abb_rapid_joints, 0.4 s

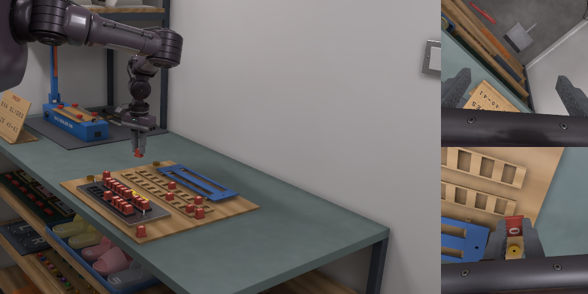R joints 66 58 -87 87 -71 -12 139, 474 -336 89, 0 0 -100, 39 92 0, 19. L joints -28 130 30 112 -72 30 137, 443 320 364, 0 0 -100, 0 100 0, 110. Torso joints 885. Base. Camera -1256 -801 683, 95 10 -31, 13 -99 5
T_ROB_R: MoveAbsJ [65.9,58.0,-86.8,86.7,-71.4,-11.8,139.3], vmax, fine, tool0;
T_ROB_R: g_MoveTo 18.8;
T_ROB_L: MoveAbsJ [-27.8,129.8,30.4,111.8,-72.2,30.1,136.6], vmax, fine, tool0;
T_ROB_L: g_MoveTo 110.0;
Set_torso [885.1];
Set_base [0.0,0.0,0.0];

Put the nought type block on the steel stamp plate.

T_ROB_R: MoveAbsJ [63.9,73.1,-92.5,112.6,-66.8,-17.3,120.0], vmax, fine, tool0;
T_ROB_R: g_MoveTo 0.0;
T_ROB_L: MoveAbsJ [-28.0,129.9,30.5,111.6,-72.1,30.2,136.5], vmax, fine, tool0;
Set_base [0.0,0.1,0.0];
